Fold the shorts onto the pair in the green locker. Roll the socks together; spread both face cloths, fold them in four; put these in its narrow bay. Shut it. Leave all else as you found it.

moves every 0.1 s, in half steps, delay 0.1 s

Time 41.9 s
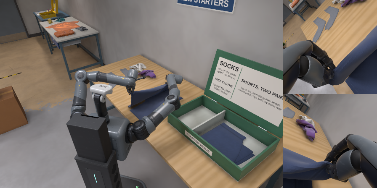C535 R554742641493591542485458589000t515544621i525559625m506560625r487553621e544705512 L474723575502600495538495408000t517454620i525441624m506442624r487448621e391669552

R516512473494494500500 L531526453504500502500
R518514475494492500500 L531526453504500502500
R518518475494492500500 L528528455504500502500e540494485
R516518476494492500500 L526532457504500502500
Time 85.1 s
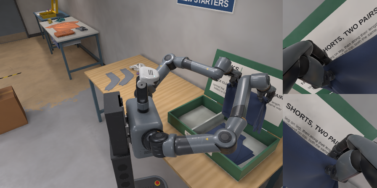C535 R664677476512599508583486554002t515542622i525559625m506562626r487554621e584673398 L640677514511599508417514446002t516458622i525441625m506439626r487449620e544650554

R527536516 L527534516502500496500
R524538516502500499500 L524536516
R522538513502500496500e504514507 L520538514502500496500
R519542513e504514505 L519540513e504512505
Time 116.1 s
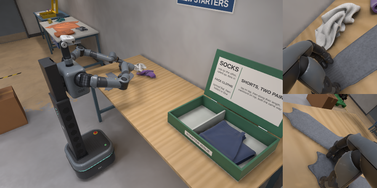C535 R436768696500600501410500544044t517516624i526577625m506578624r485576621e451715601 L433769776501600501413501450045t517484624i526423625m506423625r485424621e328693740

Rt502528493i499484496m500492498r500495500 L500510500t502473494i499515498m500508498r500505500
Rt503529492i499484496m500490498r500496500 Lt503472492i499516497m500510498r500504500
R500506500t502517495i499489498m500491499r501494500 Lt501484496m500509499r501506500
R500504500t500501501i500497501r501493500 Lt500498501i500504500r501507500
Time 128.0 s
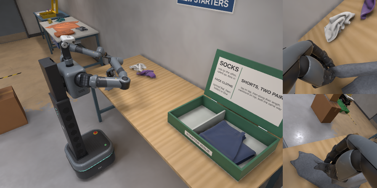C535 R412746682500600499408500539000t517545620i525558624m506558624r487553621e456708591 L404747760500600499417499445000t517455621i525440625m506442624r487447621e295677736

R513486484 L511486485
R520484480503498500500 L514482483
R526486481 L517484483502498499500
R528490484500498500500 L521490485
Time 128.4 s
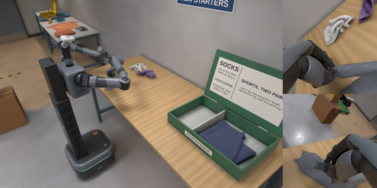C535 R415743679500600501407500538000t517545620i525558624m506558624r487553621e456706586 L407743757500600500417500444000t517455621i525440625m506442624r487447621e297677736

R532496491 L526496491
R531500500 L531500500
R529504504 L529506504
R522510505 L524510503
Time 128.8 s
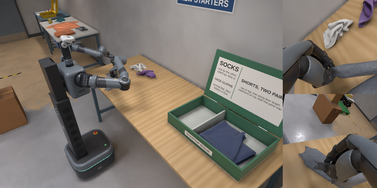C535 R422742678500600500407500537000t517545620i525558624m506558624r487553621e456706585 L413743756500600500417500444000t517455621i525440625m506442624r487447621e302678738

R507518502 L507518502
R489524499 L490524501
R477526498 L477526498
R473522496 L473522499
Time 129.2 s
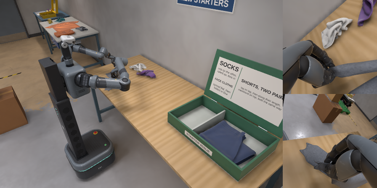C535 R421747678500600500407500537000t517545620i525558624m506558624r487553621e456708585 L412748756500600500417500444000t517455621i525440625m506442624r487447621e302680738

R472520498 L472520498
R472520498 L472520498
R472520498 L471522496
R472520498 L472522498
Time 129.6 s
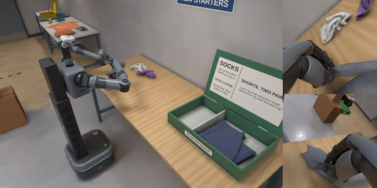C535 R415751678500600500407500537000t517545620i525558624m506558624r487553621e455711585 L406753756500600500417500444000t517455621i525440625m506442624r487447621e297680737

R473522496 L473522499
R475522495 L475522498
R475522498e498506501 L476522497
R475524498e498506504 L475524498
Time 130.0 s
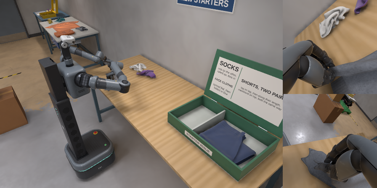C535 R410756677500600500407500537000t517545620i525558624m506558624r487553621e455713585 L400757755500600500417500444000t517455621i525440625m506442624r487447621e293680736

R475524498 L475524498501500502500
R475524498 L475524498
R477524498 L475524498
R479526497 L477526498
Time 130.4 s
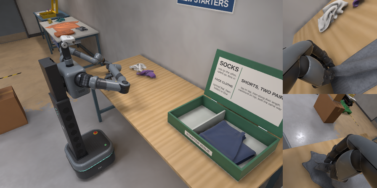C535 R404762677500600500407500537000t517545620i525558624m506558624r487553621e454715586 L395763755500600500417500444000t517455621i525440625m506442624r487447621e290681735

R485520497 L485520497
R490512498 L492514499
R494508500 L494508500
L497504500
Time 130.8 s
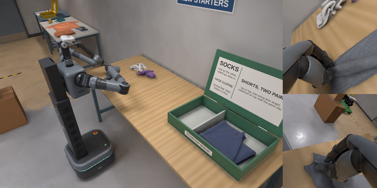C535 R402765676500600500407500537000t517545620i525558624m506558624r487553621e453717586 L393766755500600500417500444000t517455621i525440625m506442624r487447621e289681734

R497502500 L497502500
hold
L500500500
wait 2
R502500499 L500500500
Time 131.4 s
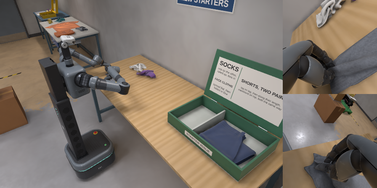C535 R402765676500600500407500537000t517545620i525558624m506558624r487552621e453717586 L392766755500600500417500444000t517455621i525440625m506442624r487447621e289681734

hold
R500502500 L500502500
hold
R500502500 L500502500
hold
Rt504522489i499482493m500491496r500501500 Lt504478489i498519493m500510496r500499500
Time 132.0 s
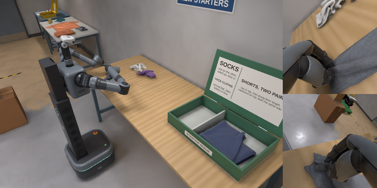C535 R402766676500600500407500537000t517545620i525558624m506558624r487553621e453717586 L392767755500600500417500444000t517455621i525440625m506442624r487447621e289682734

R500498500t502504499i499493498m500498499r500505500 L500498500t501496498i499508497m500503498r500495500
Rt500488503i500503500m500505500r499508499 Lt500512503i500498500m500496500r499491500
Rt500486503i500505500m500506501r499509500 Lt500514503i500496500m500495500r499491500
Rt500485503i501506500m500506501 Lt500514502m500495500
R500502500t500493501i500503500m500502500 L500502500t500507501m500498500
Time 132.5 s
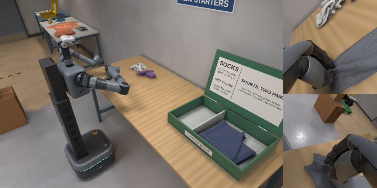C535 R402765676500600500407500537012t517534623i525561625m506562625r486561621e453717586 L392767755500600500417500444013t517467624i525438625m506438625r486438621e289682734

Rt500499500 Lt500501500
R499502498t500499500i500501500m500501500r500503500 Lt500501500i500498500m500498500r500497500
R499502498t500497500i500503500m500503500r500504500 L500502500t500502500i500497500m500496500r500496500
Rm500503500 Li500497500m500497500
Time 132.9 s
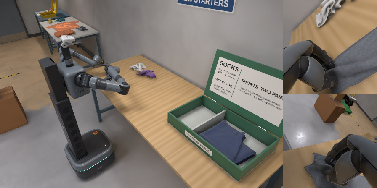C535 R402766676500600500407500537018t517529624i525564624m506564624r486564621e453717586 L392767755500600500417500444019t517471624i525436625m506436624r486436621e289682735

R500502500 L499502498
Ri500502500m500502500r500502500 L500502500t500502500i500498500m500499500r500498500
R500502500t500496499i500504500m500504500r500504500 L500502500t500504500i500496500m500496500r500496500
R500502500t500496500i500504500m500504500 L500502500t500504500
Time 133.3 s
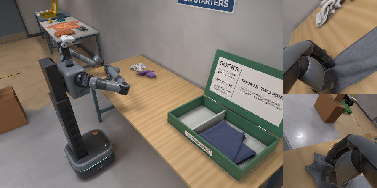C535 R402766676500600500407500537024t517526624i525567624m506567624r486567621e453718586 L392767755500600500417500444024t517473624i525433625m506433624r486432621e289682735

R500502500t500497500 Li500497500
R500502500r500501500 L500502500
R500502500
R500502500t500498500i500502500m500503500r500503500 L500502500t500502500i500498500m500498500r500498500
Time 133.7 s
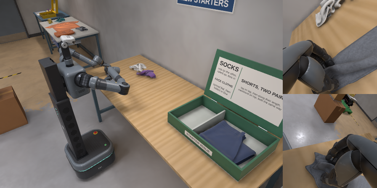C535 R402767676500600500407500537031t517523624i526570624m506570624r485571621e453718586 L392768755500600500417500444031t517477624i526430625m506430624r485429621e289682735

R500502500t500496500i500504500m500504500r500504500 L500502500t500504500i500495500m500496500r500496500
L500502500i501494500m500496500
R500502500 L500502500m500497500
Li500497500m500498500
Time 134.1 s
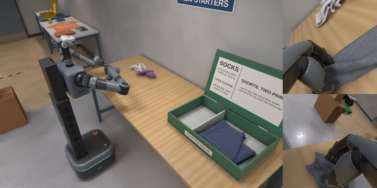C535 R402767676500600500407500537038t517520624i526574625m506574624r485574621e453718586 L392768755500600500417500444038t517480624i526426625m506426624r485426621e289682735

R500502500 Li500498500
R500502500t500498500i500502500m500502500r500502500 Lt500503500i500496500m500497501r500498500
Rt500496500i500504500m500504500r500504500 L500502500t500504500i501494500m500495501r500496500
R500502500m500505500 Lt500504500m500494501
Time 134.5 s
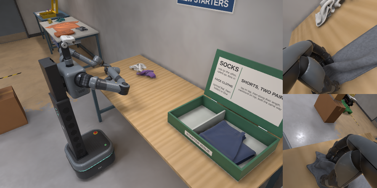C535 R402768676500600500407500537042t517518624i526576625m506576624r485576621e453718586 L392768755500600500417500444044t516483624i526422625m506423625r485424621e289682735

Rm500504500 Li500496500m500495500
Rm500503500
Li500499500
Rm500502501 Lm500499500
R500502500 Li500501500m500501500
hold
Rm500501501 Li500501500
Li500501500m500501500
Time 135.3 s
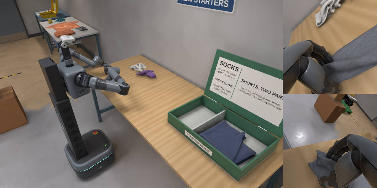C535 R402768676500600500407500537047t516515624i526578625m506579625r485578621e453718586 L392768755500600500417500444048t516485624i527421625m506420624r485422621e289682735

Li500502500
Lm500501500
R500498500 L500498500m500501500
R500484500m500501500 L500482500m500501500
R500466500 L500462500i500501500m500501500
R500456500500506500500m500499500 L500442500
R500456500500514500500t500499500i500501500m500499500r500501500 L499436498
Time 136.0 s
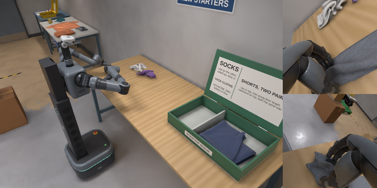C535 R402762676500600500408500539047t516515624i526578625m506580625r485578621e454716586 L392761755500600500417500444047t516485624i526422625m506421624r485422621e288679733

R500466500500524500500 L499444498500498500500
R501478502500530500500m500501500r500501500 L499456498
R501486502500534500500 L497464500500498500500
R501488502500536500500t500499500i500501500r500501500 L494466500500498500500
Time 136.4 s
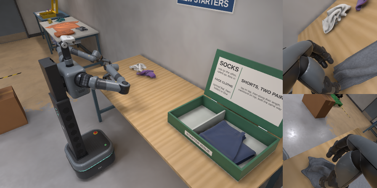C535 R402756677500600500418500557048t516515624i526579625m506580625r485579621e455714582 L392751755500600500418500443047t516485624i526422625m506422624r485422621e285676731

R500490500500534500500 L492472499498496501500
R500492500499534498500t500499500i500501500r500501500 L493474498
R500494500499534498500 L493476498499498498500
R501494502500536500500t500499500i500501500m500501500r500501500 L492478499
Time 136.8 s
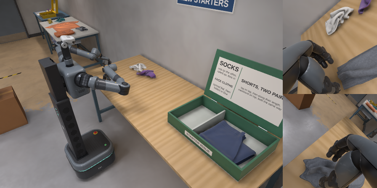C535 R402754677501600500435501576049t516514624i527580624m506580625r484580621e455714578 L390745754500600500419500441047t516485624i526422625m506422624r485422621e283673729

R501496502500536500500 L492478499500496500500
R498498501500534500500t501499500i500501500r500501500 L492478499
R498498501500534500500 L492478496500498500500
R500500500500534500500t500499500i500501500m500501500r500501500 L490478498500498500500
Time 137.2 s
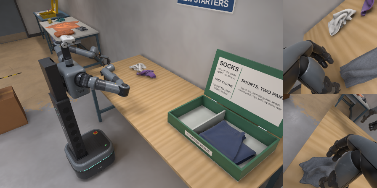C535 R402754677500600500457500590051t517513624i527581624m506581625r484581621e454716576 L388741754500600500420500440047t516485624i526422625m506422624r485422621e280672727

R500500500500534500500t500499500 L490478501500496500500
R501500502500534500500t500499500i500501500r500501500 L489478499500496500500
R500500503499536498500t500499500 L489478499500496500500
R498502501500536497500t500499500i500501500m500501500r500501500 L489478499500496500500
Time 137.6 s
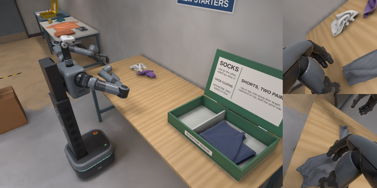C535 R402754677500600499482501598053t517512624i527581624m506581625r484582621e452720577 L386736754500600500422500437047t516485624i526422625m506422624r485422621e278670725

R498502501502534499500t500499500 L487478500500496500500
R500502500500534500500t500499500i500501500m500501500r500501500 L484480500498496501500
R500502500499534498500t500499500e494514518 L484480500498496501500
R500502500499534498500t500499500i500501500m500501500r500501500 L484480500500496500500
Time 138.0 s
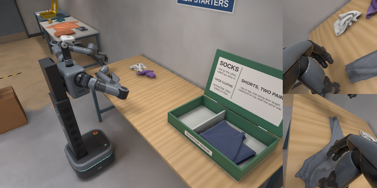C535 R402754678500600500508500600055t517511624i527582624m506582625r484583621e451724580 L383731754500600499424500435047t516485624i526422625m506422624r485422621e275669722

R498502501500534500500t500499500 L484482500500496500500
R498504501500532500500 L483484501500496500500
R498504501499526498500 L487488500
R500504500499518498500 L493492501500498500500
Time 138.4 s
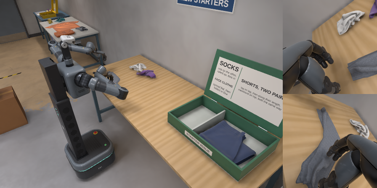C535 R402755678500600500531500595056t517511624i527583624m506583625r484583621e449728584 L380728754500600500426500433047t516485624i526422625m506422624r485422621e272667720

R501502502500510500500 L496494501
R501502502500506500500 L497496500
hold
hold
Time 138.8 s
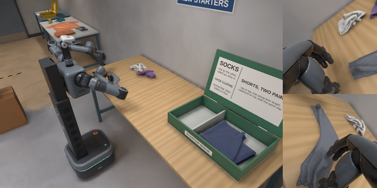C535 R402755678500600500536500593056t517511624i527583624m506583625r484583621e448729586 L379727754500600500426500433047t516485624i526422625m506422624r485422621e272667719

hold
R498518507500502500500
R496536514500504500500
R494544518500504500500
R494540518500504500500
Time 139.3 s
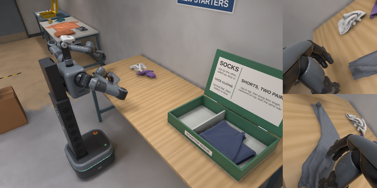C535 R401760680500600499538500593056t517510624i527583624m506583625r484583621e446732587 L379727754500600500426500433047t516485624i526422625m506422624r485422621e272667719

R496524511
hold
hold
hold
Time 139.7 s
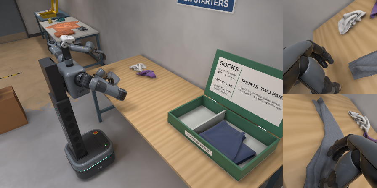C535 R401764682500600499539500592056t517510624i527583624m506583625r484583621e445733588 L379727754500600500426500433047t516485624i526422625m506422624r485422621e272667719

R500502500
R500504500
R500506500
R500506500
R499508498
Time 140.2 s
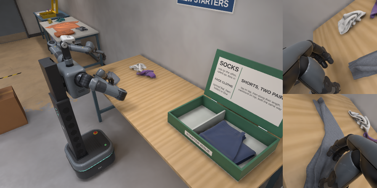C535 R401765682500600500539500592056t517510624i527583624m506583625r484583621e445733588 L379727754500600499426500433047t516485624i526422625m506422624r485422621e272667719

R499508498
R500506500
R500506500
R500508500
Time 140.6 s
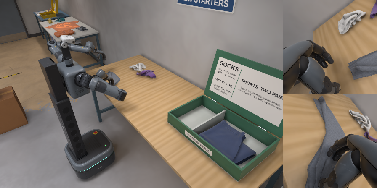C535 R401766682500600500539500592056t517510624i527583624m506583625r484583621e445734587 L379727754500600500426500433047t516485624i526422625m506422624r485422621e272667719

R502508499
R502506499t500504500i500498500m500499500r500495500
Rt501512499i499493500m500496499r501494500
R500506500t501520497i499489499m500494499
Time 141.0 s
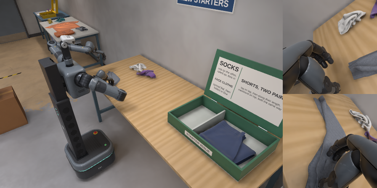C535 R401767682500600500539500592054t517512624i527582624m506583625r484581621e445734587 L379727754500600500426500433047t516485624i526422625m506422624r485422621e272667719

Rt501520497i499488499m500493499r500496500
Rt501519496i499487498m500491499r500494500
R502506499t501508499i499492499m500493500r501493500
Rt500502500m500495500r501493500
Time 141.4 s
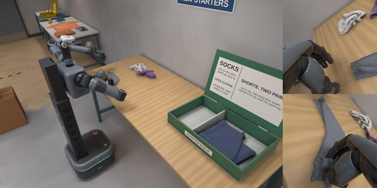C535 R401768682500600500539500592020t518535620i526568623m506573623r485574621e445734587 L379727754500600500426500433047t516485624i526422625m506422624r485422621e272667719

Rt500497502i500499501m500497501r501494500
Rt499496502r500495500
R500506497t499495502i500500501m500498501r500496500
Rt500495501r500498500
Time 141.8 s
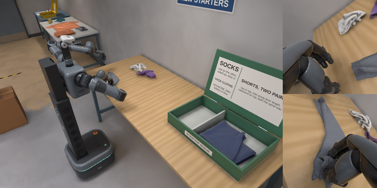C535 R401767682500600500539500592019t517533622i525567624m506570624r486566621e445734587 L379727754500600500426500433047t516485624i526422625m506422624r485422621e272667719

Rt500494501i500502500m500500501r500502500
Rt500492501i500503500m500502500r500505500
Rt499493501i500504500m500502500r500505500
Rt499493501i500503501
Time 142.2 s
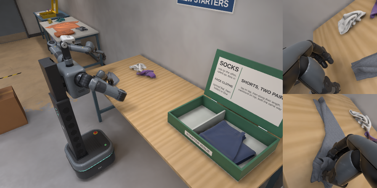C535 R401767682500600500539500592025t517528623i525568624m506570624r485569621e445734587 L379727754500600500426500433047t516485624i526422625m506422624r485422621e272667719

R500506500t499493501i500503501m500502501
Rt500499501m500501501r500496500
Rt501509499i500497500m500498500r500495500
R502506499t502519495i499491498m500495499
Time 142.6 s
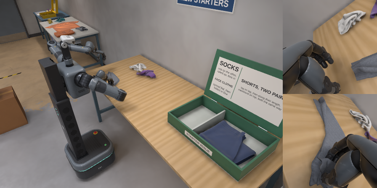C535 R401767682500600500539500592029t517524623i526570625m506570624r486569621e445734587 L379727754500600500426500433047t516485624i526422625m506422624r485422621e272667719

Rt502525492i499487496m500493498r500498500
Rt503529488i499483494m500490497r500498500
Rt503520491i499487496r500497500
Rt502515494r500497500
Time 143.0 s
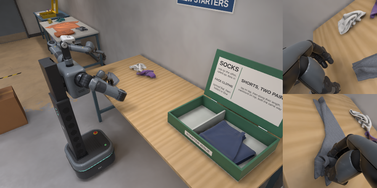C535 R401768682500600500539500592004t518543619i525562623m506564623r486565621e445734587 L379727754500600499426500433047t516485624i526422625m506422624r485422621e272667719

R502506499t502512495i499489497m500495499r500497500
Rt501508497i499491498r500497500
Rt501504499i500494499m500497500r500497500
Rt500500501i500496500
R502508499t500498501i500498499m500498500
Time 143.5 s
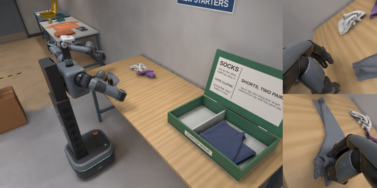C535 R401768682500600500539500592006t517539621i525562623m506563623r486560621e445734587 L379727754500600500426500433047t516485624i526422625m506422624r485422621e272667719

Rt501505499i500495499m500497500r500499500
Rt501508497i500494498m500496499r500499500
R500506497t502518493i499488496m500493498
Rt504529484i498481492m500490496
Rt505530484i498480492m500489496r500499500
Rt505529484
Ri498479492r500499500
Rt505529483i498478491m500488495r500498500
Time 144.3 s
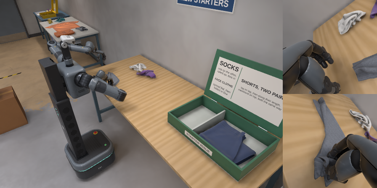C535 R401767682500600500539500592002t517543620i525561624m506562624r487557621e445734587 L379727754500600500426500433047t516485624i526422625m506422624r485422621e272667719

Rm500487495
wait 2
Rt505530483r500499500
Rm500487495
Ri498478490
Ri498477490
R502502499
R502490499t506530482r500499500
R508478494498498501500
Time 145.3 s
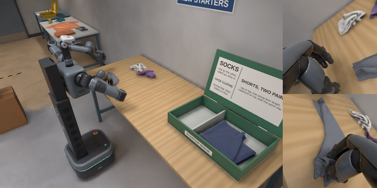C535 R401767682500600500539500592001t516543621i525560624m506561624r487556621e445734587 L379727754500600499426500433047t516485624i526422625m506422624r485422621e272667719

R518470485500490500500t506531482m500487494
R531474474500486500500
R538482468500484500500
R541492465500482500500
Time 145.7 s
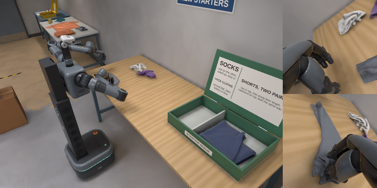C535 R406761677500600500531500595001t517544621i525560624m506561624r487555621e448729578 L379727754500600499426500433047t516485624i526422625m506422624r485422621e272667719

R543496467500482500500
R547498468498482501500
R548500470498482501500
R548500473501482502500
